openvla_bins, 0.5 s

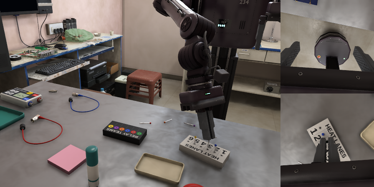R 179 107 587, 18 98 -1, -88 16 -44, 4. L 408 -134 654, -3 92 40, -95 -14 26, 110. Camera 391, 3 -92 -40

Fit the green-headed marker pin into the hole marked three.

127 132 130 128 128 128 0 128 128 128 128 128 128 255
